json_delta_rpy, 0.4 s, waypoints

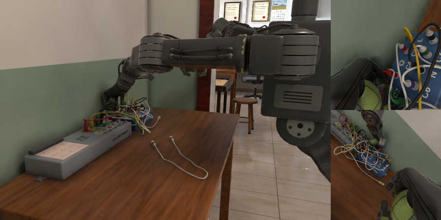R 394 -202 201, 1 0 -100, 97 25 1, 13, tips 17 27 107, 17 67 108, 7 44 74, -10 40 66, -21 39 60. L 656 -28 57, 8 11 -99, -90 45 -2, 2, tips 18 -33 107, 19 -55 110, 6 -45 62, -10 -43 55, -22 -42 51. Base. Camera 33 881 333, 40 -89 -23, -91 -41 1

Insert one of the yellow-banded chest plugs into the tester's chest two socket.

{"right": {"position": {"x": 3.4, "y": -0.1, "z": -1.3}, "rotation": {"roll": 0.0, "pitch": 0.2, "yaw": 0.0}, "grip": 0.14, "thumb": {"thumb_x": 0.0, "thumb_y": -0.5, "thumb_z": -0.1}, "index": {"index_x": -0.1, "index_y": -0.2, "index_z": 0.0}, "middle": {"middle_x": 0.0, "middle_y": -0.2, "middle_z": -0.2}, "ring": {"ring_x": -0.1, "ring_y": 0.4, "ring_z": -0.2}, "little": {"little_x": 0.2, "little_y": 0.0, "little_z": 0.2}}, "left": {"position": {"x": 0.2, "y": 1.0, "z": -2.5}, "rotation": {"roll": 0.4, "pitch": 0.8, "yaw": 0.0}, "grip": 0.21, "thumb": {"thumb_x": -3.2, "thumb_y": 15.0, "thumb_z": 2.6}, "index": {"index_x": -3.5, "index_y": -21.7, "index_z": 0.5}, "middle": {"middle_x": 0.0, "middle_y": 1.1, "middle_z": 7.5}, "ring": {"ring_x": 0.0, "ring_y": 2.0, "ring_z": 6.0}, "little": {"little_x": 1.2, "little_y": 3.3, "little_z": 7.4}}, "base": {"forward": 0.0, "left": -0.2, "turn_left": 0.0}}
